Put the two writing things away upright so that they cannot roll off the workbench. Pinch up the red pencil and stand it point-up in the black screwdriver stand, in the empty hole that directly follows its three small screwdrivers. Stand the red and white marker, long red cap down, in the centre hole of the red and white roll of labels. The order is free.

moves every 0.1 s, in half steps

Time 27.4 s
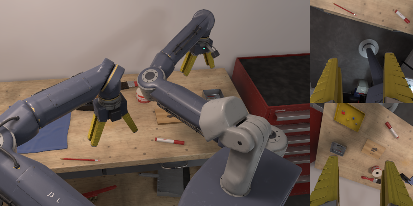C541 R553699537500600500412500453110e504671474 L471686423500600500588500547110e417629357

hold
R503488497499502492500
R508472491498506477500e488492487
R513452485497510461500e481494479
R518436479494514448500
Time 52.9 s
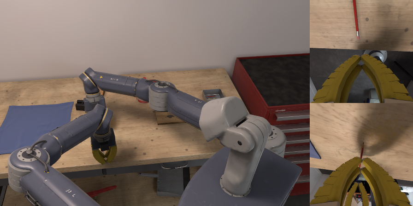C541 R442755497511592462596500528000e513691481 L456754454500600500596500529000e421673379

R499506502 L483522541500504500500
R500510500 L485528540
R501518498 L488532529
R500522500 L493530515502502501500
R498522499 L498528506
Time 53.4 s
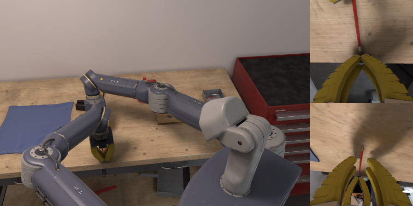C541 R442759497511592462597500526027e512693480 L452762463500600499597500526000e426678384

R500516500 L499520502
R500512500 L500512500
R499506502
L500504500
L500504500
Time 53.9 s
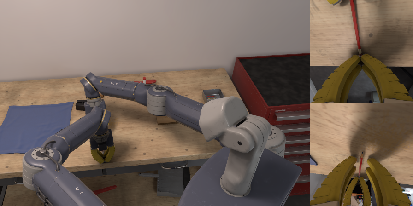C541 R442761498510592462597500526027e511694479 L452765463500600500597500526000e426680385

hold
hold
R500506500
R498510499500500500473
R498508499
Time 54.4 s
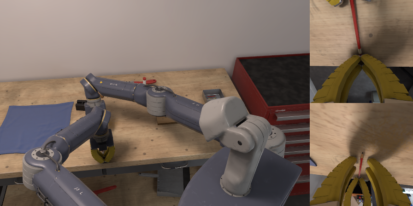C541 R442763497510592462597500526027e510695478 L452765463500600500597500526000e426680385

hold
hold
hold
hold
L500502500
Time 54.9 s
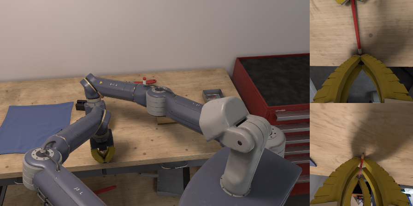C541 R442763497510592462597500526005e510695478 L452765463500600500597500526000e426680385

R500498500 L500492500
R498494499 L501480498
R500486500 L503470490
R500480500 L504468480
R500476500 L508470470
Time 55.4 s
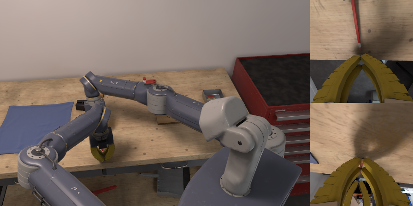C541 R442760497510592462597500526000e511693479 L452759461500600500597500526000e424676383

R500474500 L510474464
R502476501 L510478464
R500482500 L510484467
R500490500 L507490477
L503496487
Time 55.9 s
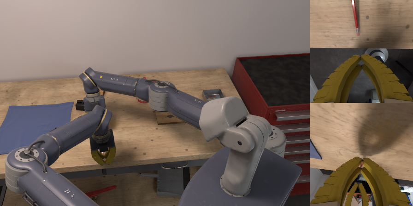C541 R442755497510592462597500526000e512691481 L455754452500600501597500526000e419671377

hold
hold
hold
R502500501497504500500 L498504509500502500500
R507502504494508500500 L494508519500506500500
R515508507488514498500 L492514530500508500500
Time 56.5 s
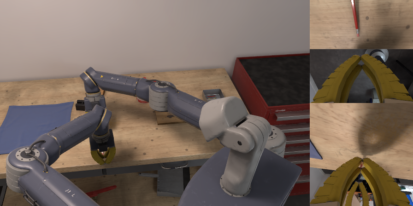C541 R442755498510591461597500524000e513691482 L454755453500600500597500525000e420672378

R521514510484520497500 L490516536500510500500
R522518508484522497500 L489516538500512500500
R525520508483522499500 L492516538500512500500
R522516505483520499500 L498516530500512500500e531472534
R519516506487516500500 L496512523e540430539
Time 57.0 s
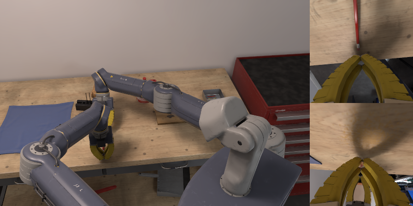C541 R448759500503584446600500505000e518696484 L452760463501600499599499514000e427672386

R512508502493510499500 L493500515e535428530
R506504500497504500520 L494498508502500501500e523454517
R500502500 Le510480506
R502502501500500500500
hold
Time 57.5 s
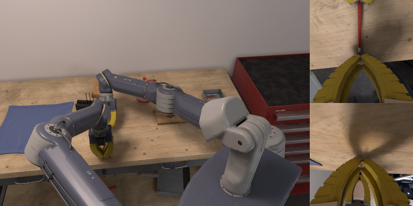C541 R450761500500582443600500500007e520698485 L451760465500600500599500512000e432662391

L498500499
hold
hold
hold
L497508500
L494516500
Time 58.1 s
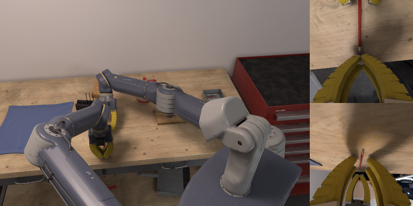C541 R450761500500582443600500500027e520698485 L451760465500600500599500512000e432662390

L496520499
L500520500
L500516500e506502505
L499510502e508496506
L500506500
